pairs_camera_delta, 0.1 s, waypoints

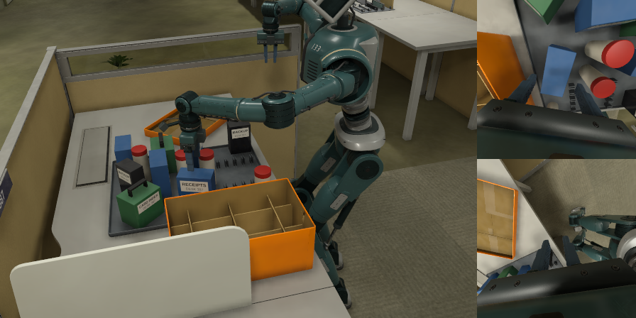R 136 -424 1848, 3 84 54, 100 0 -6, 26. L -148 4 1432, 3 84 54, 16 -54 83, 77. Base. Camera 949, -4 -85 -53

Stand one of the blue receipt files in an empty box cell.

R: position x=-1 y=+0 z=-1 rotation rx=+0.0 ry=-0.2 rz=-0.1 | L: position x=+2 y=+22 z=+14 rotation rx=+0.2 ry=+0.1 rz=+0.4 | base forward=+0 left=+0 turn_left=+0.0
